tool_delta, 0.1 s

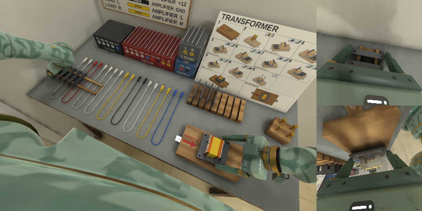R 222 512 118, -64 71 29, -42 -1 -91, 95. L -508 547 540, -62 71 34, 48 -1 88, 95. Base. Head 25 60. Camera 575, 0 86 51, 100 0 0

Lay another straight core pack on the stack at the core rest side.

R492501509500500500490 L500500500500500500490 B500500500 E501500
